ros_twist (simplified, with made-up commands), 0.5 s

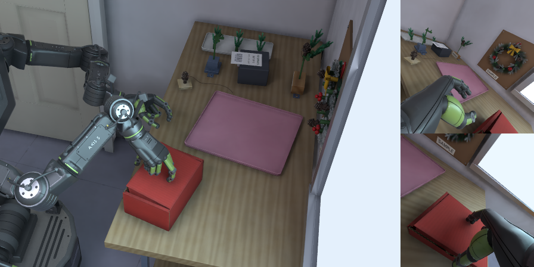R 612 -162 935, -6 1 -100, 94 -33 -6, 91, tips 15 -7 125, 23 98 126, 6 99 125, -10 40 67, -21 39 60. L 609 33 944, 74 -57 -36, -61 -79 0, 37, tips 15 -21 124, 24 -72 125, 6 -73 125, -10 -40 66, -21 -40 59. Base. Camera 771 -1142 2051, -3 71 -70, 100 8 5

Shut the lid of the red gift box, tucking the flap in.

right_twist: {linear: {x: -0.001, y: 0.000, z: -0.019}, angular: {x: 0.00, y: 0.00, z: 0.00}}
right_gripper: {position: 0.089}
right_thumb: {thumb_x: 0.000, thumb_y: 0.000, thumb_z: 0.000}
right_index: {index_x: 0.000, index_y: 0.002, index_z: -0.001}
right_middle: {middle_x: 0.000, middle_y: 0.000, middle_z: 0.000}
right_ring: {ring_x: 0.000, ring_y: 0.000, ring_z: 0.000}
right_little: {little_x: 0.000, little_y: 0.000, little_z: 0.000}
left_twist: {linear: {x: 0.000, y: 0.000, z: 0.000}, angular: {x: 0.00, y: 0.00, z: 0.00}}
left_gripper: {position: 0.036}
left_thumb: {thumb_x: 0.000, thumb_y: 0.000, thumb_z: 0.000}
left_index: {index_x: 0.000, index_y: 0.000, index_z: 0.000}
left_middle: {middle_x: 0.000, middle_y: 0.000, middle_z: 0.000}
left_ring: {ring_x: 0.000, ring_y: 0.000, ring_z: 0.000}
left_little: {little_x: 0.000, little_y: 0.000, little_z: 0.000}
cmd_vel: {linear: {x: 0.000, y: 0.000}, angular: {z: 0.000}}
